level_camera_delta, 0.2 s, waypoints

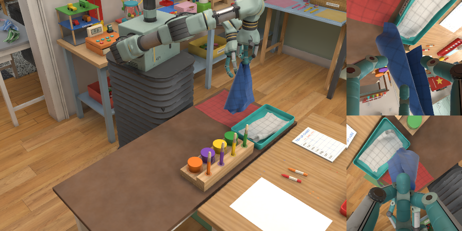R 295 650 1278, 0 100 0, -85 0 53, 15, tips 0 3 141, -16 1 132, 22 -14 128. L 295 762 1393, 14 76 -63, 98 0 21, 60, tips 0 38 146, 33 -19 147, -33 -19 147. Base. Camera 1009, -1 59 81, 100 1 0

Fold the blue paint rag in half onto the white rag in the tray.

R500500500500500500503t500507495i503492500m498502503 L500500500500500500499t500500500i500500500m500501500
